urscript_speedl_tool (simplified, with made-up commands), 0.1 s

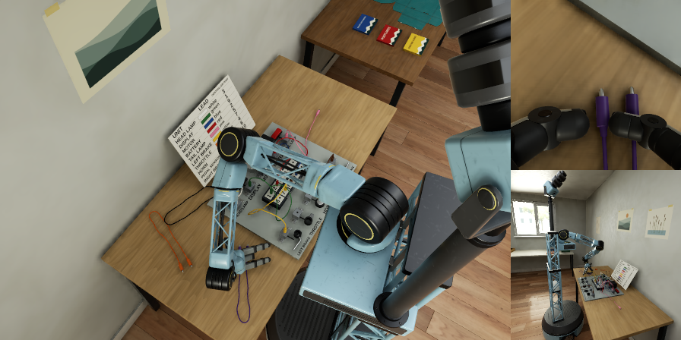R -64 1647 625, 19 75 63, 98 -19 -7, 16, tips 0 -18 158, 30 124 157, 0 21 160, -30 123 158. Base. Camera 1657, 0 85 53, 100 0 0

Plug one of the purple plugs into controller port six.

speedl(in_tool([0.000, 0.000, 0.000, 0.00, 0.00, 0.00]), a=5)
rq_move(233)
set_thumb([0.000, 0.017, 0.001])
set_index([0.000, 0.000, 0.000])
set_middle([0.000, 0.000, 0.000])
set_ring([0.000, 0.000, 0.000])
set_base([0.000, 0.000, 0.00])
